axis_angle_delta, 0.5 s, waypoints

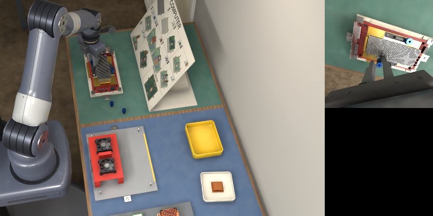R 310 423 878, 0 0 -100, 54 -84 0, 20. Base. Camera 236 -845 2269, 17 57 -80, 98 -21 6

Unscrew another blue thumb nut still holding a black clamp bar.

position: -0.2 0.1 -0.1; rotation: -0.01 0.00 1.00 23.5; gripper: 1.1
